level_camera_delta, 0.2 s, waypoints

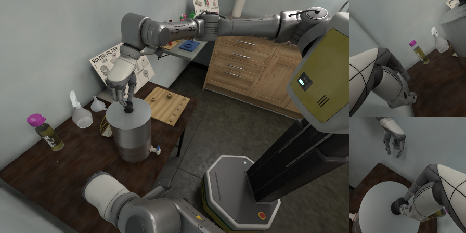R -136 391 422, 0 100 0, -48 0 -88, 3, tips 16 36 134, 17 65 136, 7 47 80, -11 44 72. L -156 487 152, -32 93 19, 80 38 -46, 16, tips 15 -28 134, 16 -74 135, 7 -46 80, -11 -44 71. Base. Camera 710, 6 73 68, 100 -9 0

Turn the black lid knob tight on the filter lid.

R500506499500556500501t500500500i500501500m500500501r500500500 L499501500500500500501t500501500i500500500m500500500r500501499 B500500500
